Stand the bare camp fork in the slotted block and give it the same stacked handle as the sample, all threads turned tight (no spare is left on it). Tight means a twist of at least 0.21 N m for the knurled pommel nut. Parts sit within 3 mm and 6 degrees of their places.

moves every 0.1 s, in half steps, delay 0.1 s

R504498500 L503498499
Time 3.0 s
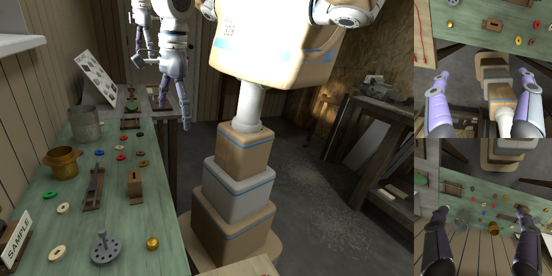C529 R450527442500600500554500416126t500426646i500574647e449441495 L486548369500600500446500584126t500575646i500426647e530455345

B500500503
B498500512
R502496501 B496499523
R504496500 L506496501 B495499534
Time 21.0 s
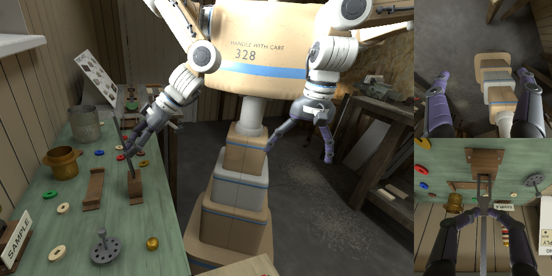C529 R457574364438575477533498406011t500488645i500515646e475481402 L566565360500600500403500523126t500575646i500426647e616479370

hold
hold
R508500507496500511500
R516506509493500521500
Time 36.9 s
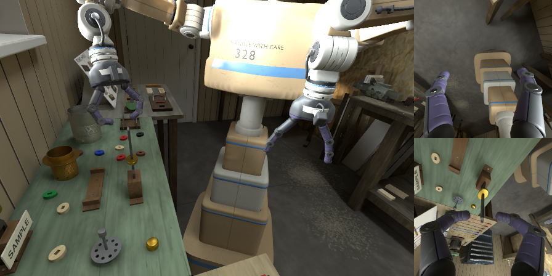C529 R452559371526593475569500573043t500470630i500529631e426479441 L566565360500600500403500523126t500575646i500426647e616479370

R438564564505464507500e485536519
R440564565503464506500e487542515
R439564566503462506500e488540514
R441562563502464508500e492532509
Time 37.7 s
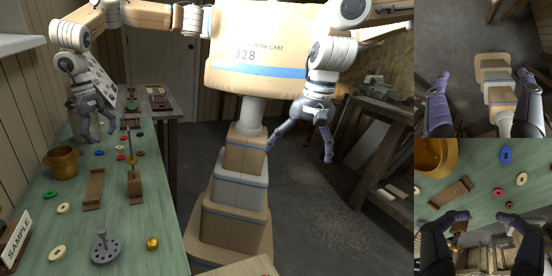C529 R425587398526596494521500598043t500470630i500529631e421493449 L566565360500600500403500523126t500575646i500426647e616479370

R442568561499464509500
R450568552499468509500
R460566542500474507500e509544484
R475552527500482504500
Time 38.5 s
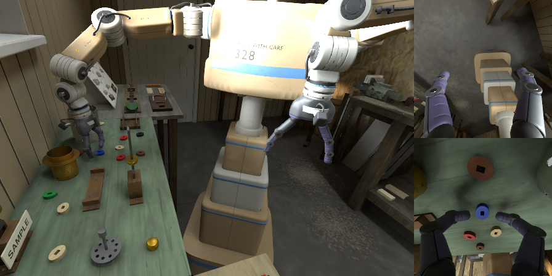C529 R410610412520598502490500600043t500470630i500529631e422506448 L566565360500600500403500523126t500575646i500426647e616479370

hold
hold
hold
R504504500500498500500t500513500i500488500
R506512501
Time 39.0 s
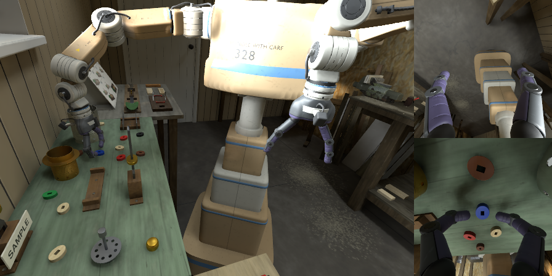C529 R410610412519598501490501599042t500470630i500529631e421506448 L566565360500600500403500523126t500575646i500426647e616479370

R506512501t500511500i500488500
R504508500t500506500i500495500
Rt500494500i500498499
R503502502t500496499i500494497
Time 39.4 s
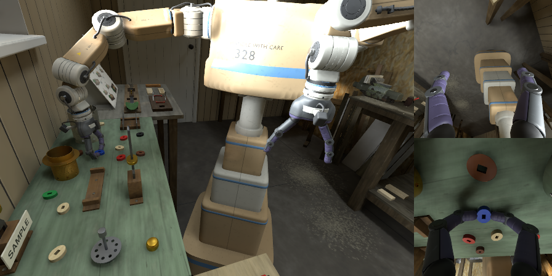C529 R410612412519598502489500599022t500482630i500520631e422508447 L566565360500600500403500523126t500575646i500426647e616479370

Rt500499497i500491495
Rt500502498i500493497
Rt500506498i500492498
Rt500506499i500493499
hold
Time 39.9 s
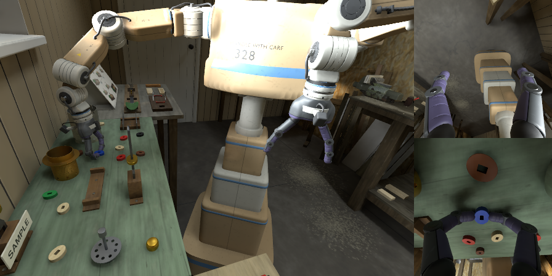C529 R410613412519598502489501599021t500479628i500517629e422508447 L566565360500600500403500523126t500575646i500426647e616479370

hold
hold
R507480500502506501500
R512458495502514501500
R519430488500526500500t500506498i500491496
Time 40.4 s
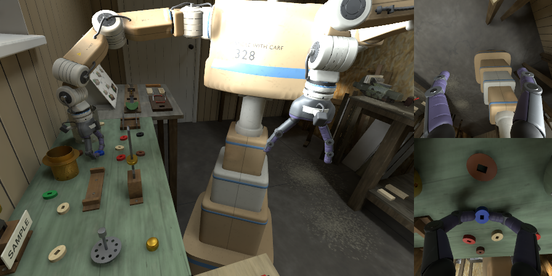C529 R411612412519598502491500600021t500480629i500517630e422507447 L566565360500600500403500522126t500575646i500426647e616479370

R524412482500534500500
R533406475500536500500
R538412469501538498500
R542422462501538498500
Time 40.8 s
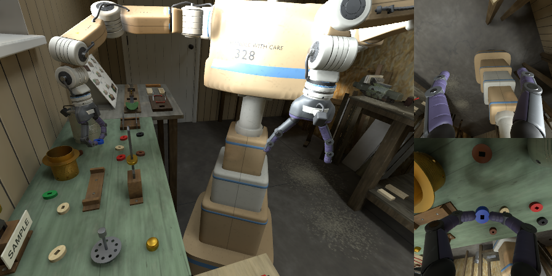C529 R415595407518598497513501599021t500480629i500517630e419499455 L566565360500600500403500523126t500575646i500426647e616479370

R550428457501540498500
R556436451501540498500
R560440447501540498500
R560446447501538498500
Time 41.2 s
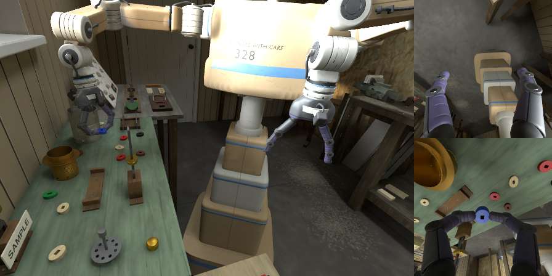C529 R424581398517598492541501591021t500480629i500517630e419495455 L566565360500600500403500522126t500575646i500426647e616479370

R561446445500540500500e515468458
R561446445500540500500e517466454
R562446448501538498500e521466452
R562450448501538498500e528460447
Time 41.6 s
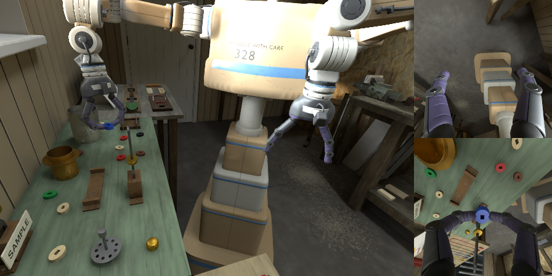C529 R437570386514598487565501576021t500480629i500517630e422489447 L566565360500600500403500523126t500575646i500426647e616479370

R562448444501540498500e534454445
R561446445500540500500e539458444
R560448447500538500500e546454443
R556458451500536500500e546464448
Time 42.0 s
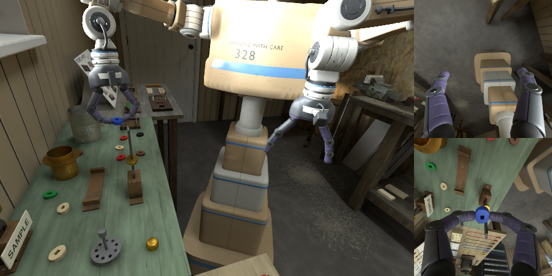C529 R449559374510598484584500554021t500480629i500517630e428480436 L566565360500600500403500523126t500575646i500426647e616479370

R551468455498534499500
R534488473498524499500
R515506490
R505508499500502500500
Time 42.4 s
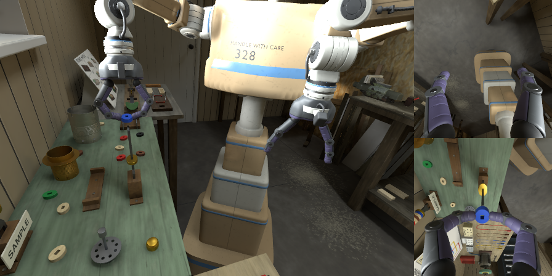C529 R459553365506598482594500533021t500480629i500517630e436475428 L566565360500600500403500523126t500575646i500426647e616479370

hold
R502498504
hold
hold
hold
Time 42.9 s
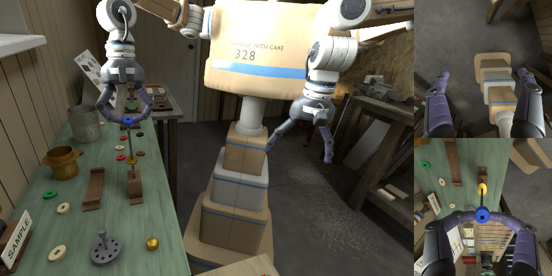C529 R459555365506598482595500533021t500480629i500517630e436476427 L566565360500600500403500523126t500575646i500426647e616479370

hold
R502504501
R500510500
R499512502
R501512503
hold
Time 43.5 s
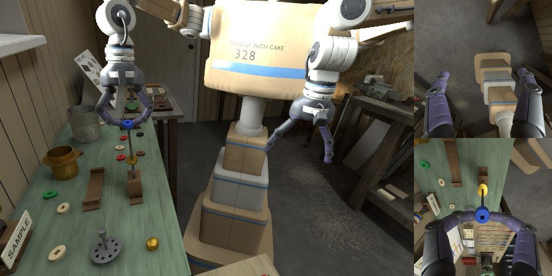C529 R459557364506598482595500533021t500480629i500517630e436477426 L566565360500600500403500523126t500575646i500426647e616479370

R503500502
R503498502t500505498i500490495
hold
hold
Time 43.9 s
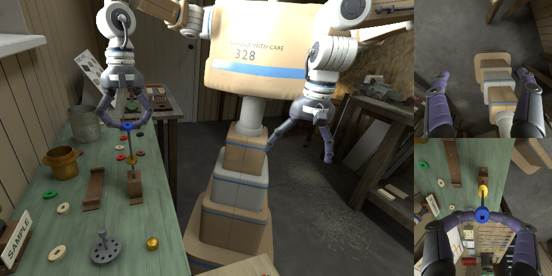C529 R459558364506598482595500533021t500480629i500517630e436478426 L566565360500600500403500523126t500575646i500426647e616479370

R503504502
R503516502497500501500
R502530504490500497500
R501542503481500494500
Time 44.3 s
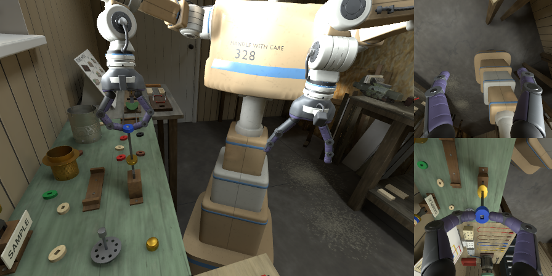C529 R459560364506598481595500533021t500480629i500517630e436479426 L566565360500600500403500523126t500575646i500426647e616479370

R501554503473500491500
R502558504473500491500
R502558504481500494500
R501554503489500496500
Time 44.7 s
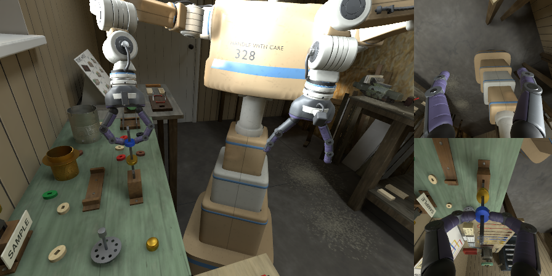C529 R459572364512593466595500533021t500480629i500517630e428489434 L566565360500600500403500523126t500575646i500426647e616479370

R502540501e497522501
R503526502e504510493
hold
R502500504
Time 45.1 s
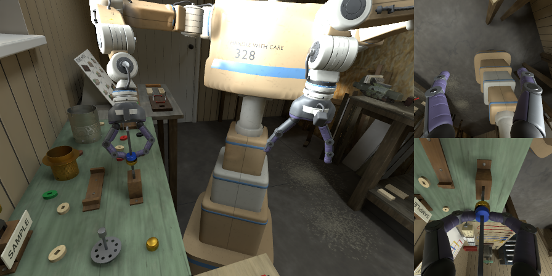C529 R459581364513591462595500533021t500480629i500517630e427494435 L566565360500600500403500522126t500575646i500426647e616479370

hold
hold
Rt500504499i500493497
R502498501502500501500t500501499i500497499
Rt500499500i500501500
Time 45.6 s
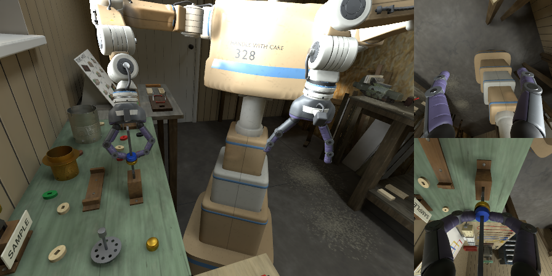C529 R459581364513591462595500533021t500480629i500517630e427494436 L566565360500600500403500523126t500575646i500426647e616479370

R503496502502500501500t500497500i500503500
R503480502500496500500t500495501i500505500
R503458502500490500500t500489501i500513500
R503430502500482500500t500493501i500510500
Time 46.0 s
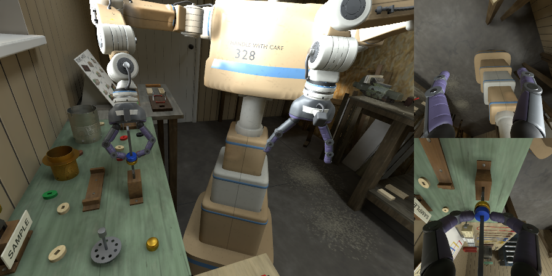C529 R459580364514592463594500534027t500476630i500520630e427493435 L566565360500600500403500523126t500575646i500426647e616479370

R503410502502474501500
R501400503503472502500i500502501
R498406508505472503500
R491436525505468503500
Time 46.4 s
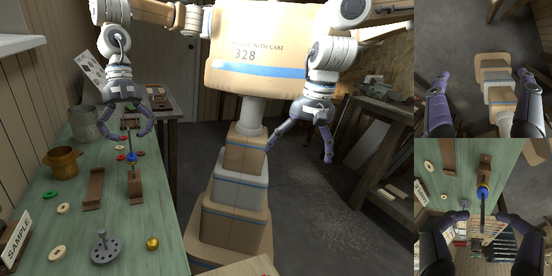C529 R459564364519592466588500548044t500469630i500529630e426485438 L566565360500600500403500523126t500575646i500426647e616479370

R481476542507466504500
R467518557508466507500
R461546568508466507500e485512526
R460562574508466507500e484518528
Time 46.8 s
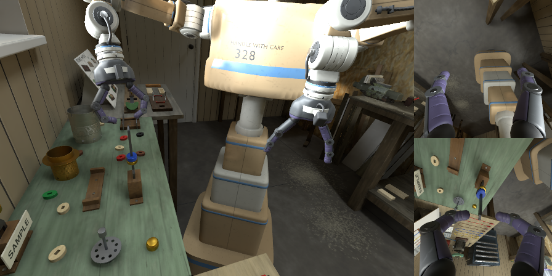C529 R456556370523594473576500565044t500469631i500530631e425482442 L566565360500600500403500523126t500575646i500426647e616479370

R461564577508466509500e484522528
R462562575507466511500e489522524
R459562576506466510500
R459564576506466510500
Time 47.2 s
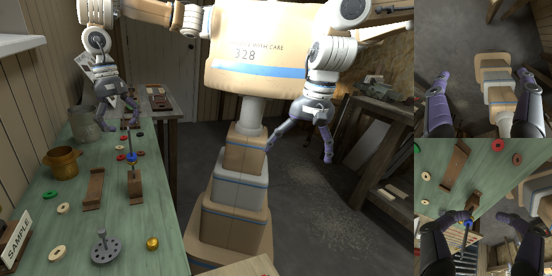C529 R446572388522596485554500584044t500469631i500530631e421486449 L566565360500600500403500523126t500575646i500426647e616479370

R459564576506466510500
R459562576503466511500e489532531
R459564576503466511500e490540533 Le496500500
R460566574503468511500
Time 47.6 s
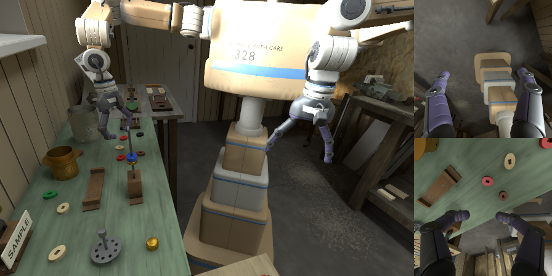C529 R436586404518598494532500595044t500469631i500530631e419492456 L566565360500600500403500523126t500575646i500426647e616479370

R461568572503468511500
R467568562500470512500
R474564550499476509500
R486550533499484506500
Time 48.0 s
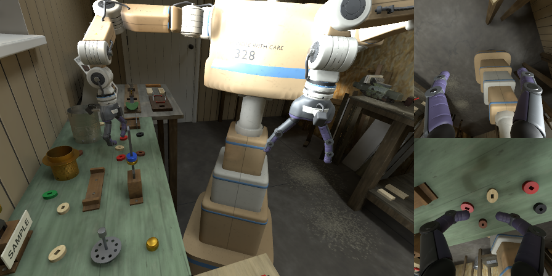C529 R428599417513599499511500599044t500469631i500530631e418499462 L566565360500600500403500523126t500575646i500426647e616479370

R494534519500490504500
R499514506
hold
hold
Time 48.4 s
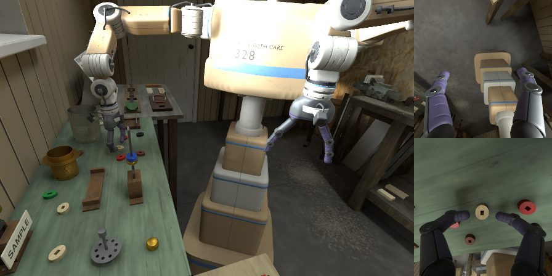C529 R425610423509600500500500600044t500469631i500530631e418501462 L566565360500600500403500523126t500575646i500426647e616479370

hold
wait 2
R503496499
hold
hold
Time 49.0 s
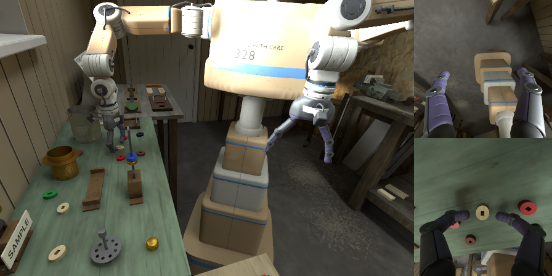C529 R425610422509600500500500600044t500469631i500530631e418501462 L566565360500600500403500523126t500575646i500426647e616479370

hold
R503504502t500514500i500488500
R504512500
R504514500t500511499i500487499e503516495
R503510502t500506499i500494499
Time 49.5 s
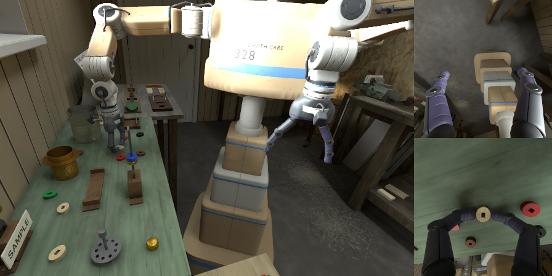C529 R425612422509600500500500600023t500481631i500521631e418502461 L566565360500600500403500523126t500575646i500426647e616479370

Rt500494499i500497498
Rt500497498i500494497
Rt500500498i500491496
Rt500503498i500494497
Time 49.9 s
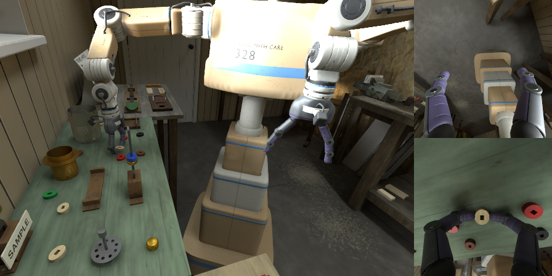C529 R425613422509600500500500600023t500478629i500517629e418504461 L566565360500600500403500523126t500575646i500426647e616479370

Rt500506498i500492498
Ri500493498
hold
Rt500506498i500492497
